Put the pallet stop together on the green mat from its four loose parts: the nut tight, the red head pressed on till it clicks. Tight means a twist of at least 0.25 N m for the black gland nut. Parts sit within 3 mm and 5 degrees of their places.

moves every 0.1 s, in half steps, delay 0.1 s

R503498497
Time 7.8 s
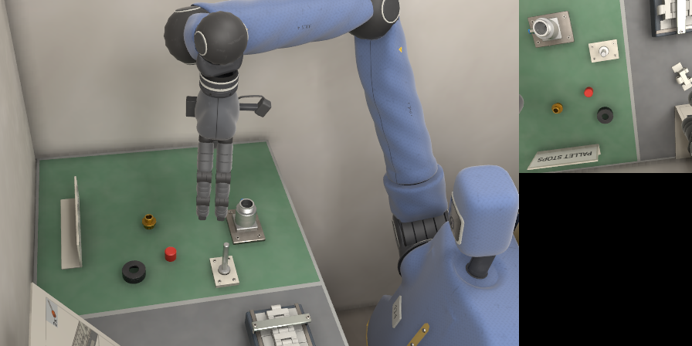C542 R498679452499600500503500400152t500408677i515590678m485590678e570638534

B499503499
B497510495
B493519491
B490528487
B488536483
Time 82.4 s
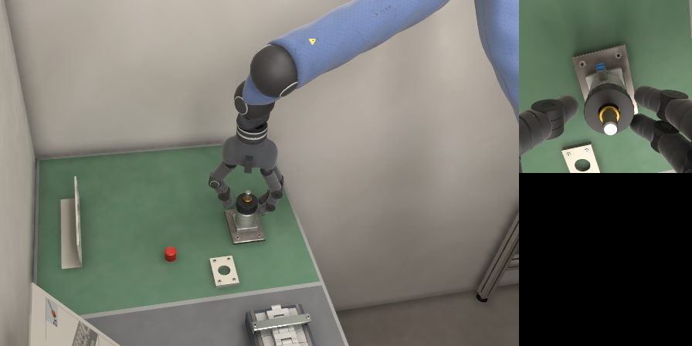C542 R514729487500600500600500503052t500462676i515537678m485536678e612604521

R501498496499406502500
R501496496499408502500
R504498495500408500500
R504498498500406500500e497502500
R503496497499406502500e499510507
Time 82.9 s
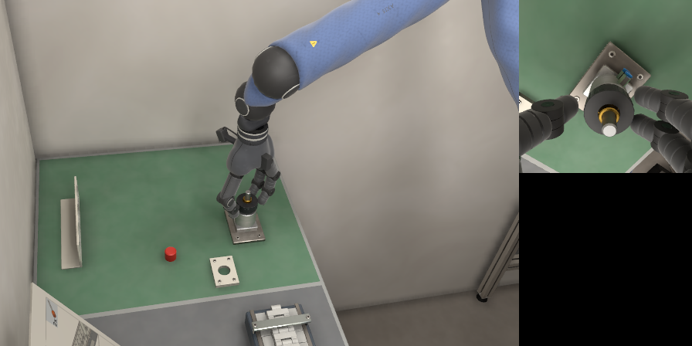C542 R514729487500600500559499581052t500462676i515537678m485536678e611598517

R504496498499408502500e499508507
R504498498500412500500e498528522
R503498497500418500500e497560544
R501498498500446500500e498556540
R501496498500478500500
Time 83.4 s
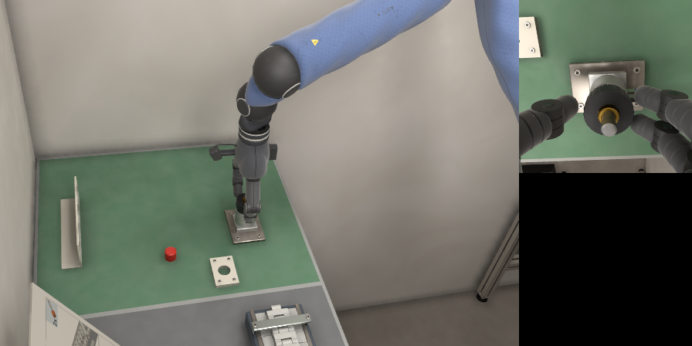C542 R515729487500600500482500598052t500462676i515537678m485536678e612605522

R501496496
hold
hold
hold
R503498500500506500500t500505500i500495500m500495500e500516510
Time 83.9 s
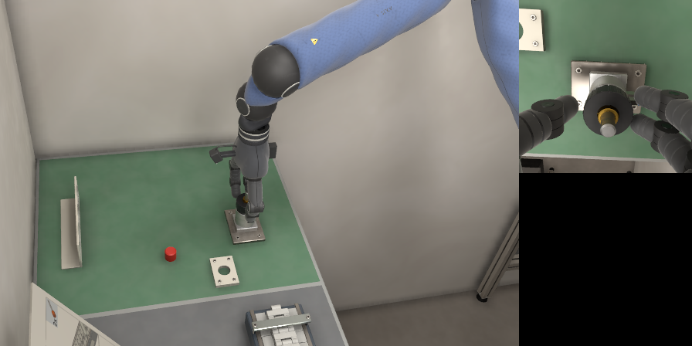C542 R515729487500600500477500597052t500462676i515537678m485536678e612607524

R503498497500514500500t500511500i500489500m500488500e498528519
R500498497500530500500t500511500i500489500m500489500e497538523
R500496497500548500500t500503500i500498500m500498500
R500496497500570500500t500511496i500494498m500492497
R500496497501588498500t500521492i500487495m500484494
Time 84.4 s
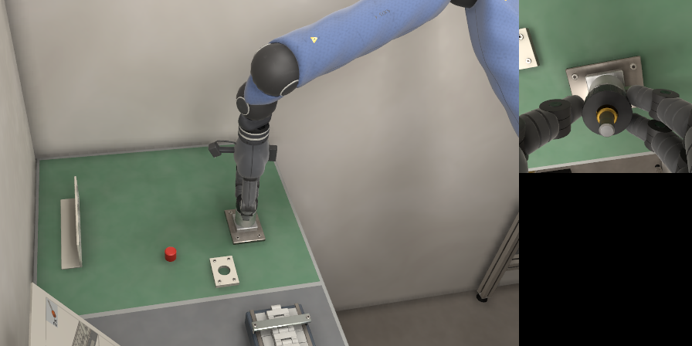C542 R515729487500600500507500600039t500469677i515530678m485531679e612613527

R500498497501596498500t500525490i500482494m500479493e494518508
R500496497503596500500
R500494497503594500500t500525491i500481494m500478493
R500496497500590500500e497506503
R501496498500590500500i500480494
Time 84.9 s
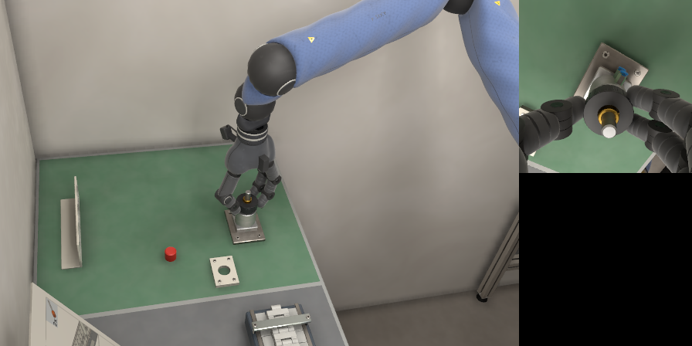C542 R514730487500600500582500557036t500471675i515529677m485530678e611618530

R501494498503594500500e498510506
R501494498503596500500
R500494497500596500500e498518509
R500494497500598500500
R501494496501598498500
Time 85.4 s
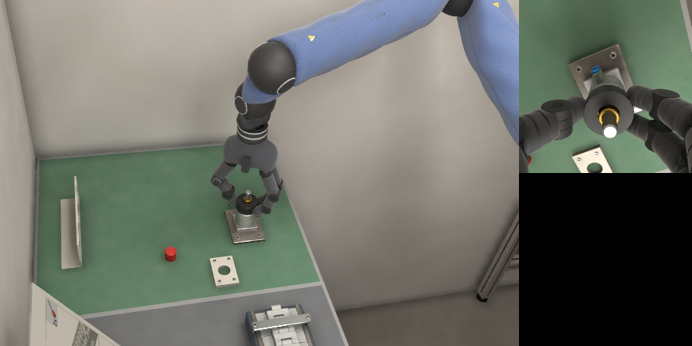C542 R514730488500600500592500461036t500471676i515529677m485530678e611621532

R501494496501596498500e498514506
R501494496502594501500
R501494496502592501500
R501494496500592500500e498514506
R501494496501592498500
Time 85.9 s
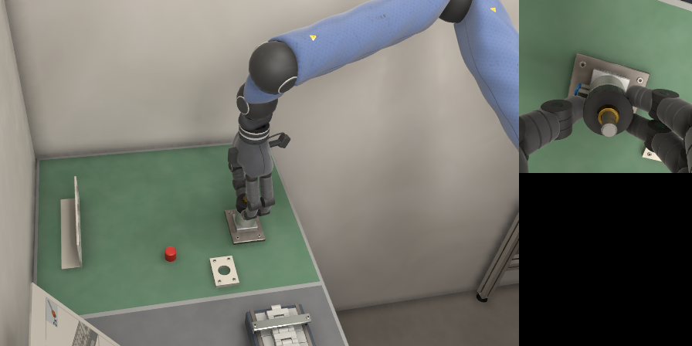C542 R515730488500600500535500406036t500471676i515529677m485529678e611624533

R499494494501592498500
R499494494500592500500e499516507
R501494496500592500500
R501494496500592500500
R499494494500592500500e503502503
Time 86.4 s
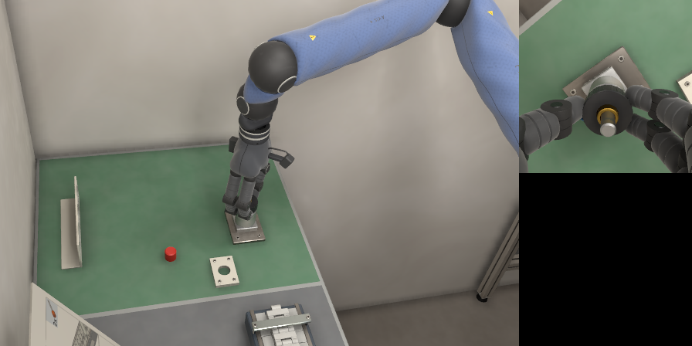C542 R515730488500600500450500413036t500470676i515528677m485529678e611627535

R499494494502590501500e500494497
R499494494503586500500e500478490
R499494494500578500500e504456480
R499494494500570500500e504466485
R501494496500562500500
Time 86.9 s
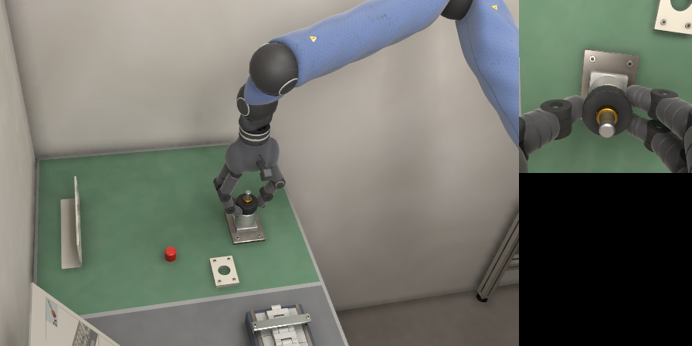C542 R515730487500600500403500476036t500470676i515527677m485529678e611622532

R500494497500554500500t500526490i500484495m500478493
R499494502502542501500e502508504
R500494503502530501500
R500496503500516500500
R502496504500506500500i500488496m500476492
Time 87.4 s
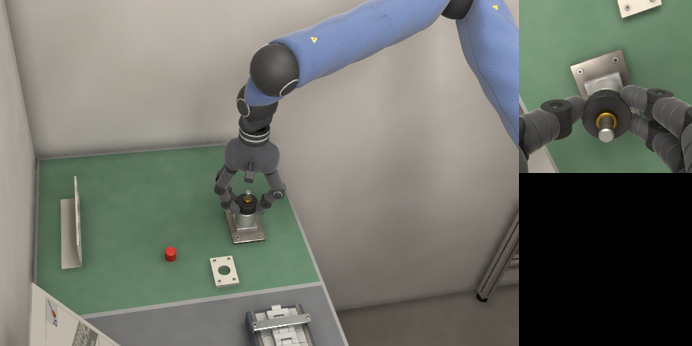C542 R515730486500600500401500514034t500470676i515523677m485530678e611622532

hold
hold
R502494504t500516495i500493498m500485496
R502492504t500503500i500499500m500497500
R502482504t500499500i500501500m500501500
R502468504t500498500i500502500m500503500
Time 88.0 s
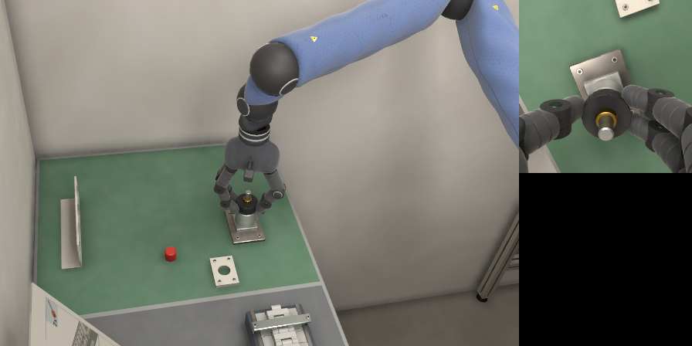C542 R515729486500600500401500515037t500469677i515525678m485531679e612622532

R498444499502496501500t500497499i500502499m500504499e509466486
R490428490502488504500t500495499i500506499m500506499e510436469
R463436472504470508500t500495500i500508500m500504500e490442461
R439462458506454512500i500507500e468466463
R426490452509446515500i500504501e459490471
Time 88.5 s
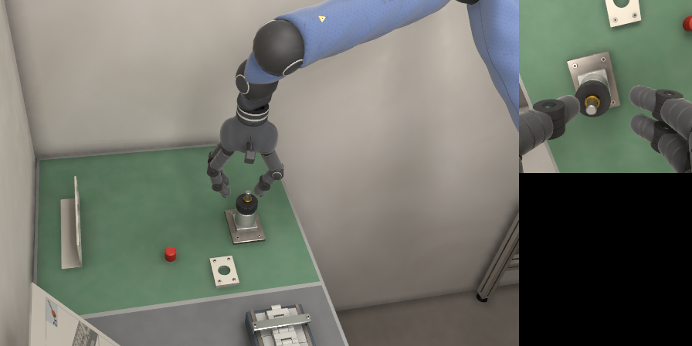C542 R509715483495600501400495499049t500463676i515533677m485536678e613611527

R427504453509442518500e457510483
R431510454512442517500t500499500i500502501
R433510456513442519500
R431512452516442518500
R431518452517442517500
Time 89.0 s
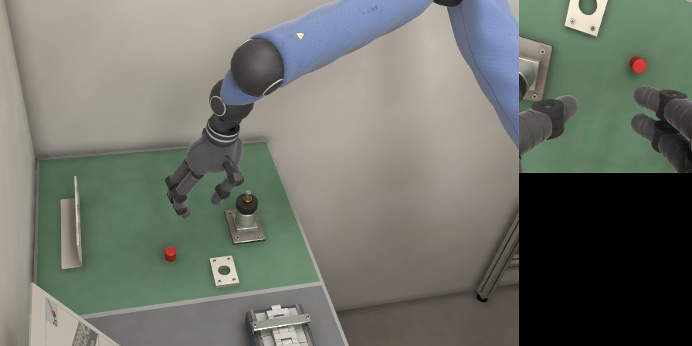C542 R489717471479598505417485447052t500462676i515536678m485537678e601609519

R442538458517448514500
R459558471515458513500
R480562486510474510500
R497552495505486507500
R503536497
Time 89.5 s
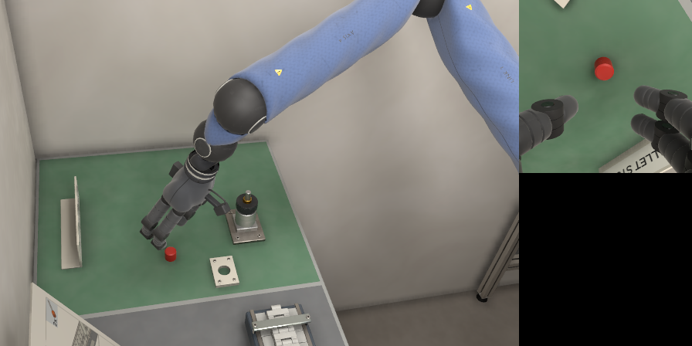C542 R476730464468594508443488418052t500462676i515537678m485537678e590613514

R503520497
R503508497
hold
hold
R501504496t500504500i500495500m500496500
R501512496t500512500i500488500m500488500e491530514
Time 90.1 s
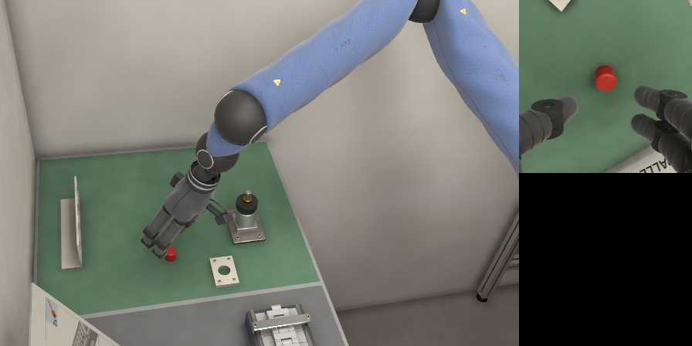C542 R476734464467594508445488418052t500462676i515537678m485537678e588617516

R501520496t500508500i500493500m500492500e489550522
R501526496t500507499i500494499m500494499e490542518
R501526496t500502500i500497500m500497500e491524505
R501518496t500506499i500494499m500495499
R503510497t500515495i500488496m500488496
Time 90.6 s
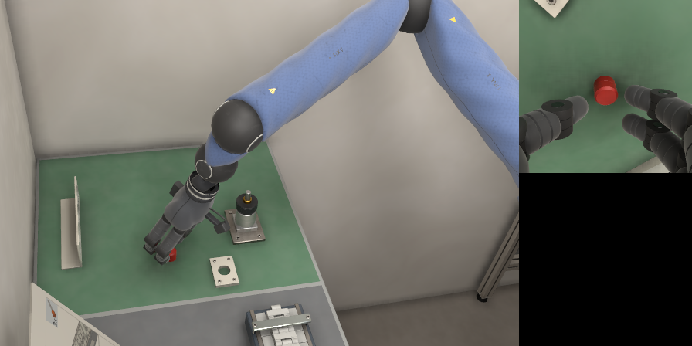C542 R476740463467594508445488418033t500472676i515527678m485527678e586624518

R501506498t500503499i500497499m500498499
R501502498t500508497i500493498m500493498
Rt500493503i500505502m500505502
Rt500492503i500505502m500504502
Rt500491504i500506503
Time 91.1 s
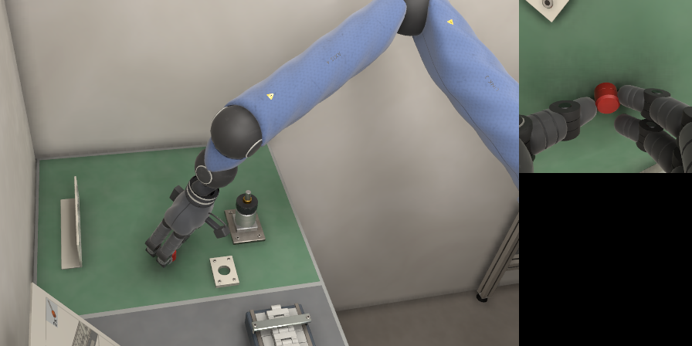C542 R476743463467594508445488418018t500480674i515521676m485520676e585625518

Rt500497501i500502501
Rt500501500
Rt500506499i500493499m500496500
hold
Rt500505500
Rt500505500i500495500m500496500
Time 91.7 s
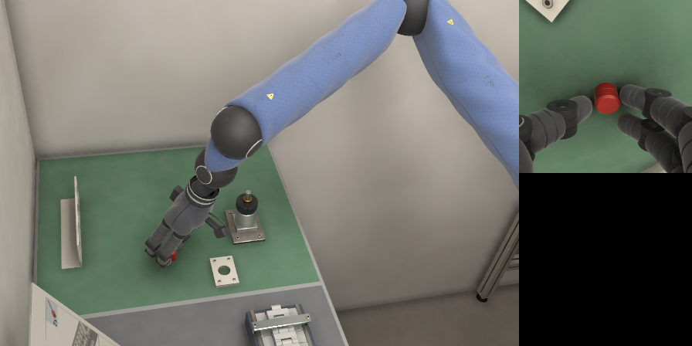C542 R476743463467594508445488418022t500477676i515521678m485522678e585625518

Rt500501500i500495500m500496500
Rt500499500i500500499m500496500
Ri500500499m500496500
Rm500496501
Rt500501499m500501500
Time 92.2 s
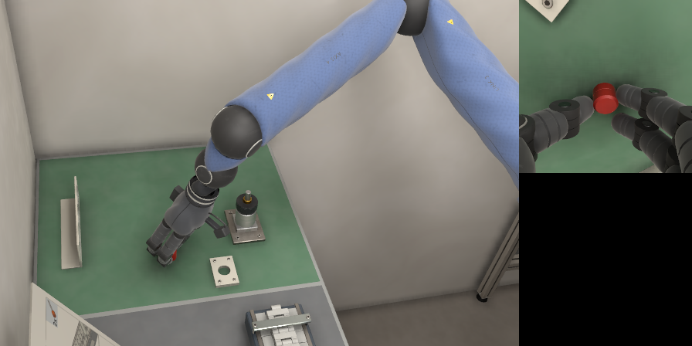C542 R476743463467594508445488418018t500477677i515520678m485517678e585625518

Rt500511496i500492497m500494497
Rt500520492i500485495m500487494
Rt500526488i500479492m500482492
R501490498t500522490i500478491
R501480498t500521490i500473488m500493497
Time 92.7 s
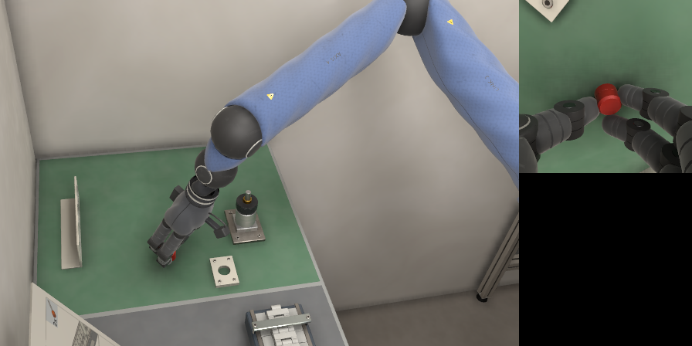C542 R476743463467594508445488418006t500484674i515521678m485505673e585625518

R503460497t500518492i500471488m500496499
R503438497
R507420501499502502500e526466500
R515410507496506502500e538464508
R532416521494508501500e553476523
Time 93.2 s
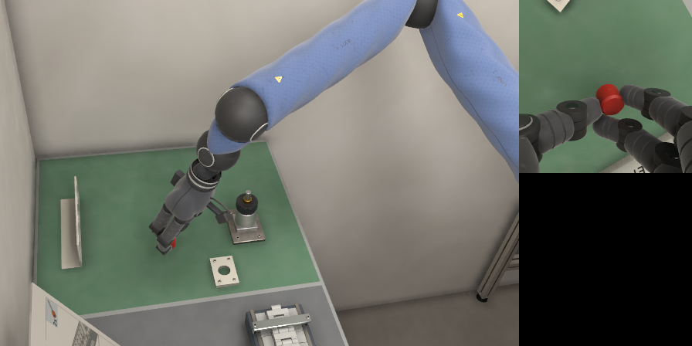C542 R477728464466594508444486418002t500486674i515522679m485499671e592617519

R555436537493510502500e572492541
R569452546492512504500e586504552
R576458549492512501500i500470488
R578464550492512501500
R578472550493512502500
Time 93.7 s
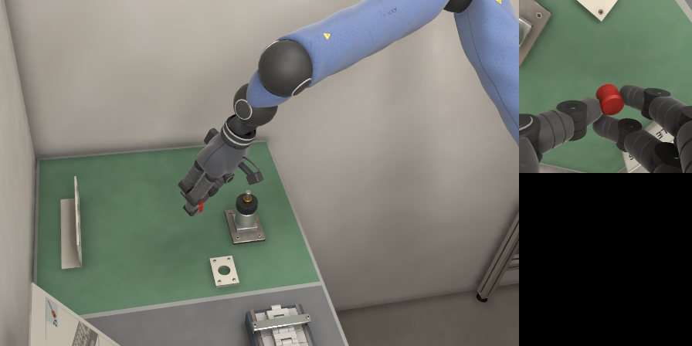C542 R492713474464593505437480425002t500486674i515522679m485499671e611617529

R576482549493510502500e594530549
R571492545494508501500
R562498538496506499500
R548508529t500518492i500469486
R530512520
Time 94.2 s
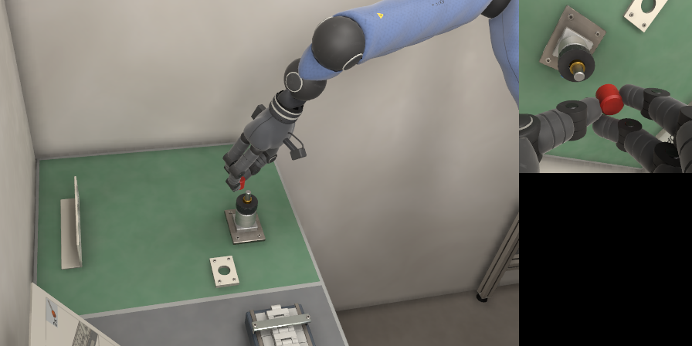C542 R512710487462593502432473432002t500486674i515522679m485499671e636625542

R513514506
R504510498
hold
hold
R501496498
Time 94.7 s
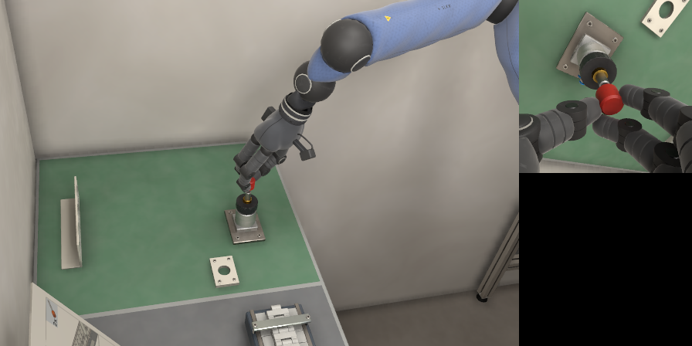C542 R516713490463593502431474432002t500485675i515522679m485499671e639628544

hold
hold
hold
R501496496
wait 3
R500500497498502499500
R501504496496502499500
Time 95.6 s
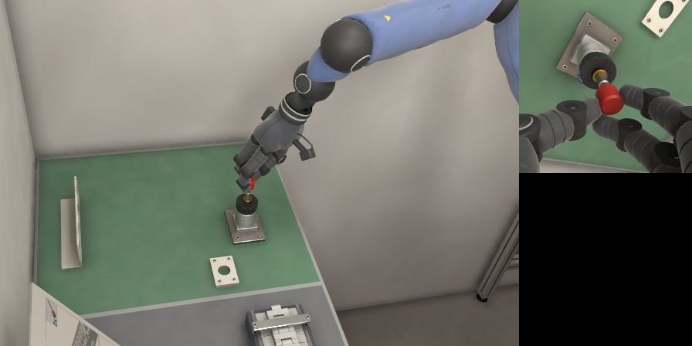C542 R516713490463593502431474432002t500485675i515522679m485499671e639628544

R503506497496500499500t500518493i500468486m500497499
R504506498496500499500
R501504498
R500504497
R501506496t500517492i500470486m500498499e505506504
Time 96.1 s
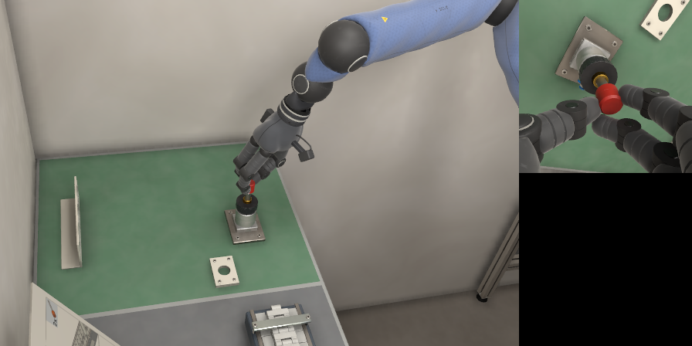C542 R516715490464593499430472434002t500485676i515521679m485498671e639630545

R503508497e505506504
R503508497t500516493i500471487m500500499e502508504
R501510498t500515494e503510505
R501512498
R500514497m500499500
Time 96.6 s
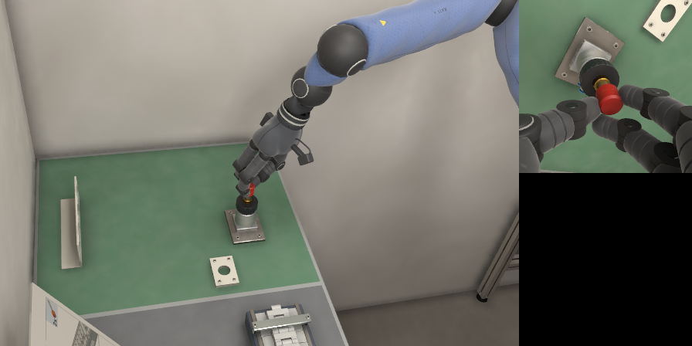C542 R516717489464593499430472434003t500485676i515521679m485498671e639630545

R500516497t500516493i500470486
R501518498
R501516498
R503514497
Rt500516493i500468485m500497498
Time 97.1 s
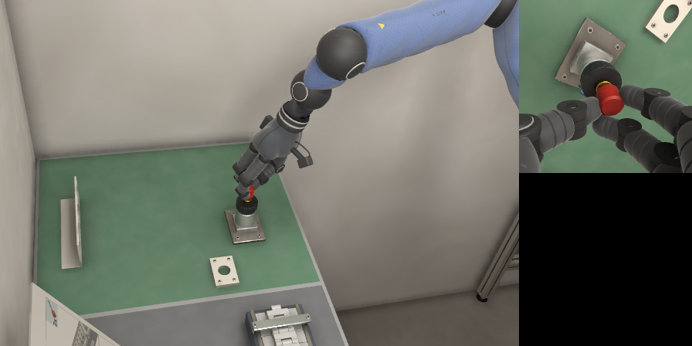C542 R516719489464593499430472434002t500485675i515522678m485499672e639631545

Rt500522489i500474491
R500506497
R500498497
R500498497500500500500
R501498496
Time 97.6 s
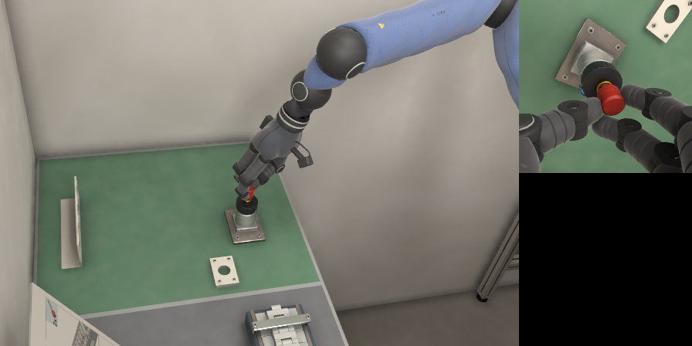C542 R516719490464593499430472434001t500487674i515523679m485498671e639632545

hold
hold
Rt500520490i500472489
Rt500510495i500485495m500499499
R500498497t500501500i500499500m500499500
R500496497t500499500i500501500m500502500
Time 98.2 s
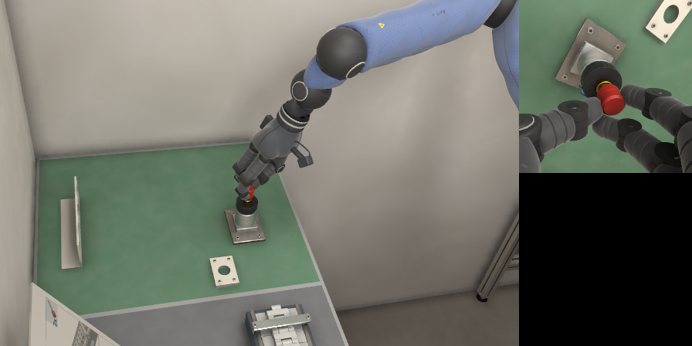C542 R516719490464593498430472434002t500486675i515523679m485499671e639632545

R500494497t500498500i500503500m500503500
R500488497t500497500i500503500m500505501
R501480496t500491500i500507499m500515503
R504462495t500480501i500513499m500526505e510488498
R507440498t500481501i500510499m500527505e514480496
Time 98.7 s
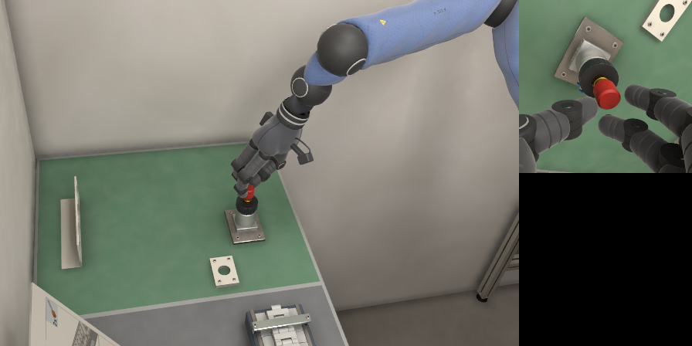C542 R516716489464593498430472434017t500479675i515529679m485508673e639631545

R511426499t500488501i500504499m500522504e518478494
R517424498e521478494
R518430500m500507501
R517442498t500499500
R514458499
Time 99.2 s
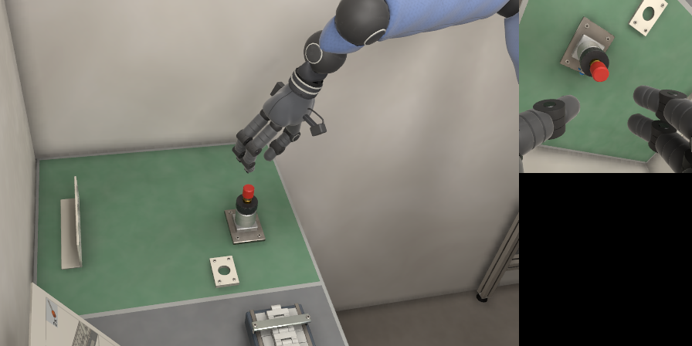C542 R520696490463593498431472434049t500464676i515536678m485534678e645624543

R508472499
R505484497
hold
hold
hold
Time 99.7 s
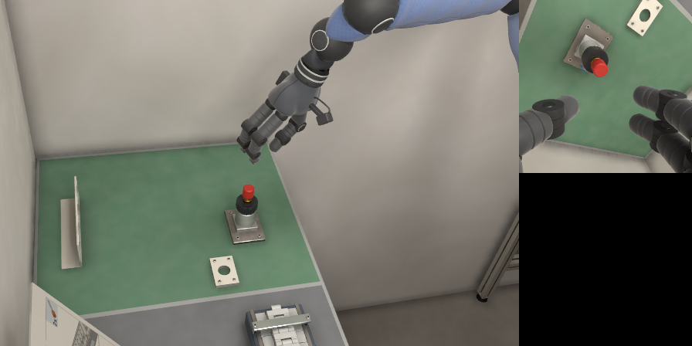C542 R521693490464593498430472434050t500463676i515536678m485535678e646623543

hold
hold
hold
hold
hold
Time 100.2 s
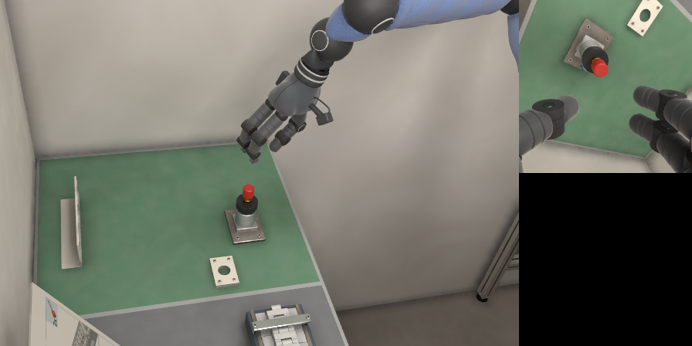C542 R521693490464593498430472434050t500463676i515536678m485535678e646623543

hold
hold
hold
hold
hold
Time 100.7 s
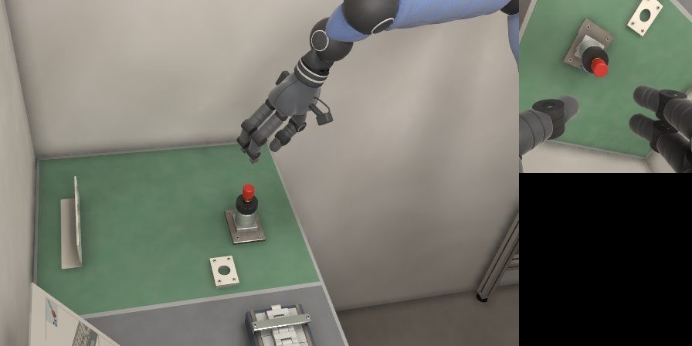C542 R521693490464593498430472434050t500463676i515536678m485535678e646623543

done
